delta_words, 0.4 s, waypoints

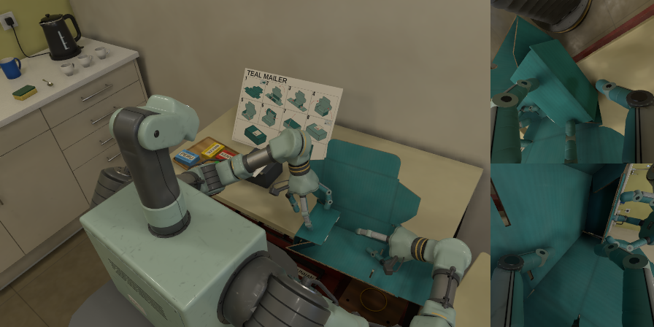R 264 906 728, -61 43 66, 0 -84 55, 83, tips 0 -38 146, 40 23 146, -55 35 145. L 102 866 804, 15 97 -19, -73 24 64, 94, tips 0 49 146, 51 -37 148, -45 -30 144. Base. Camera 951, -7 63 77, 99 11 0

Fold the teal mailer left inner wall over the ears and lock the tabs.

R left 3 down 6 away 1 tipaway 0 open 4t500491500i500500500m504500501 L down 7 away 3 tipaway 4 ccw 2 tipleft 1 close 12t500500500i496502500m497505501 B500500500
